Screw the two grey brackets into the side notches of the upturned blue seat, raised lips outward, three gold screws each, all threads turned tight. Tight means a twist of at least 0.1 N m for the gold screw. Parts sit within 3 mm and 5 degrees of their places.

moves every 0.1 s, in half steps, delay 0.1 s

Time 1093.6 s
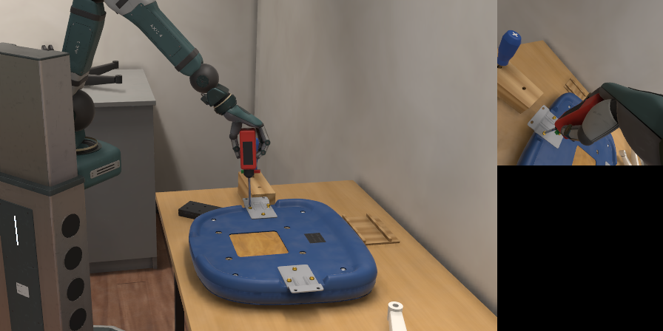C520 R501639666505598483599497516034t525521624i518571625m503569625e402531671

hold
Rt496537486
hold
Rt495537487
R508492498502504500500
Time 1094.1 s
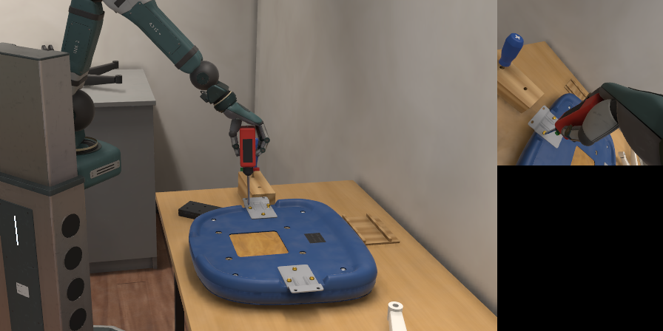C520 R500638667505598483599498516034t523521624i518571625m503569625e402531672

R522480492508510500500t495538486
R536476488512518498500
R546484486516522498500
R548494484516524498500
R544498486516522498500
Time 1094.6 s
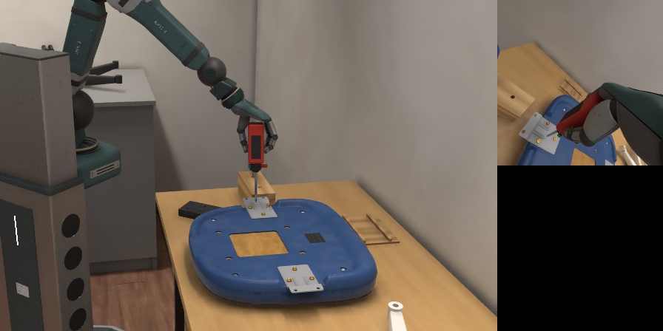C520 R507635665504599490600497505035t518521625i518571625m503571625e405531671

R536496488514520498500t499537486
R528496490510516498500
R520498492506510498500
hold
R502496498
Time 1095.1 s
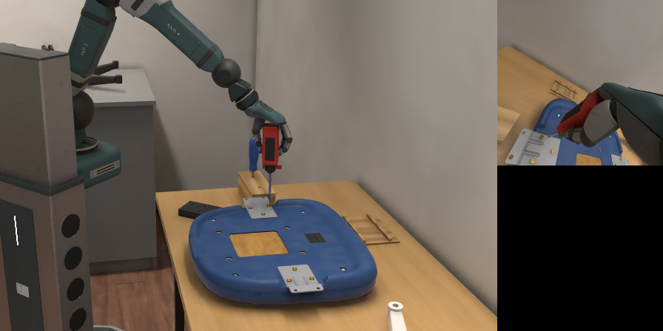C520 R516635663504600501599496488036t516521624i519571625m503571625e412534670

hold
Rt500538486m501486495
hold
hold
R496500504502502500500
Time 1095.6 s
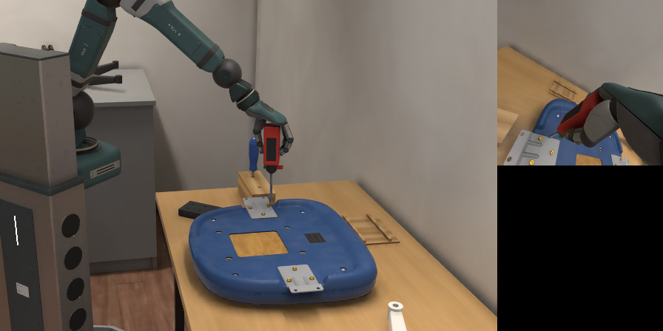C520 R516635663504600500599496488036t515521624i519571625m503572625e412534670

R492504510506504500500
R492508510506506500500
R494508508
R496506504502502500500
hold
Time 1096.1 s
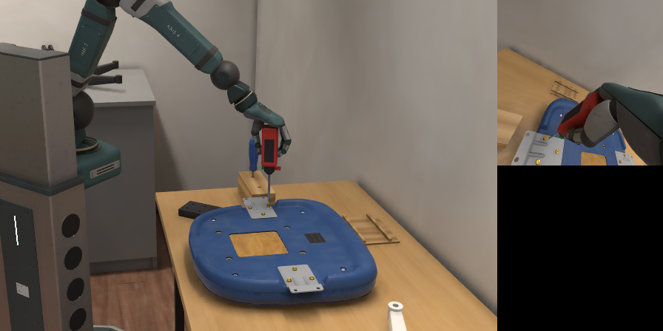C520 R515637664504600504599496485036t514521624i519571625m503572625e412534670

hold
hold
R502496502502504500500
R502496504506506500500
hold
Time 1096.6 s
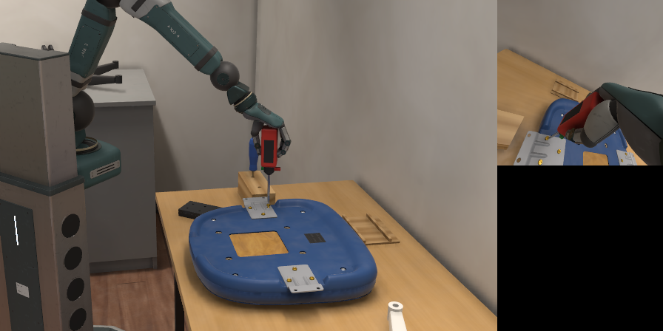C520 R515637665504600506598497483036t514521624i519571625m503572625e412534670

hold
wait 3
R498502500
R498504500
R500506500
R500506500
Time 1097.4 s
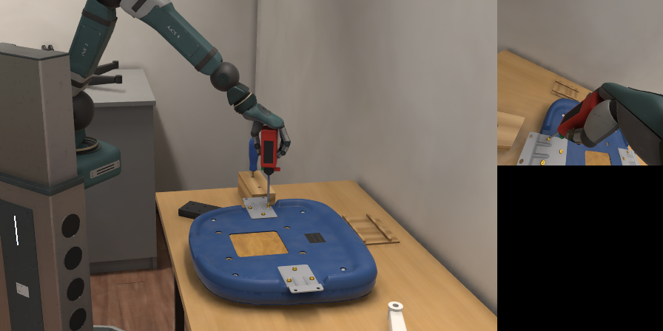C520 R515637665504600506598497482036t514521624i519571625m503572625e413534670

R500504500
hold
hold
R506488494500502500500
R510476488
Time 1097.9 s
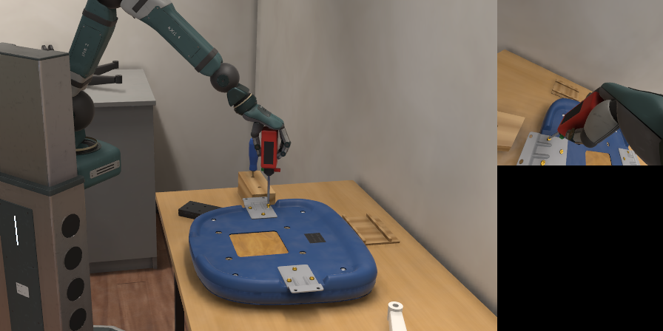C520 R515638665504600506598497482036t514521624i519571625m503572625e413534670

R510476490500502500500
hold
hold
hold
R494502504
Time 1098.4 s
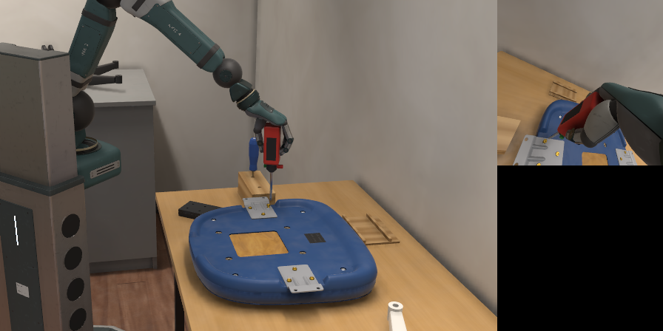C520 R516635664504600506598497481036t514521624i519571625m503572625e412534670

R490506508
R490506508
R494506504500500500500
R498504502
hold
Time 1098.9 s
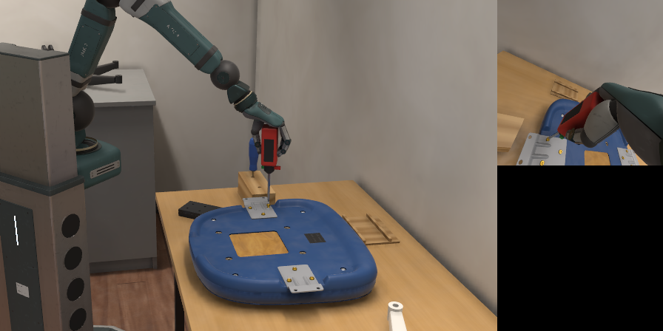C520 R515636665504600507598497481036t514521624i519571625m503572625e412534670

hold
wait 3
R500500500
R500504500
R498508500
R498508500
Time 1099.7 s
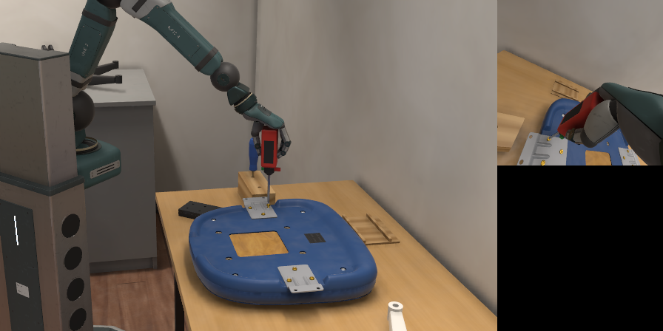C520 R515638665504600507598497481036t514521624i519571625m503572625e413534670

hold
hold
R500504500
R500508500
R500512498
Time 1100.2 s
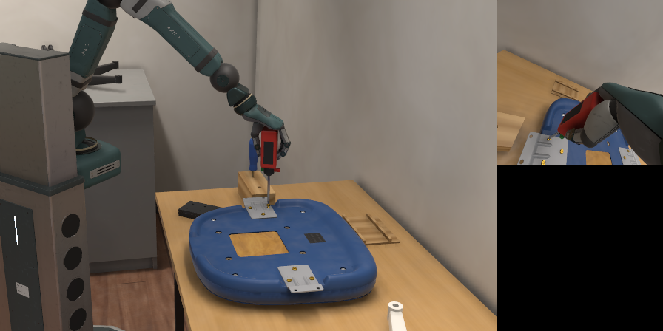C520 R515638665505600507598497481036t514521624i519571625m503572625e413534670

R500514498500502500500
R498514498
R498514498502502502500
R498512498
R498510498502502502500
